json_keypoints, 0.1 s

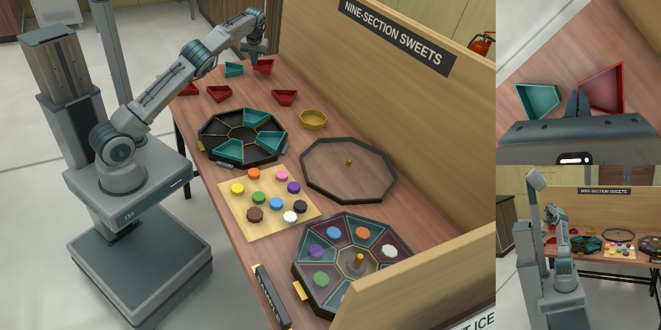R 16 737 56, -14 23 -96, 87 48 -1, 2. Base. Camera 914 -368 790, -46 56 -69, 75 66 3
{"arm": {"points": [33.3, 709.7, 171.7, 7.0, 731.7, 56.2, 25.9, 742.1, 55.9]}, "base": [0.0, 0.0, 0.000]}

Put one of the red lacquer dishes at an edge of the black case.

{"arm": {"points": [44.9, 693.1, 192.5, 21.5, 716.8, 76.8, 39.5, 725.6, 76.7]}, "base": [0.1, 0.0, 0.000]}
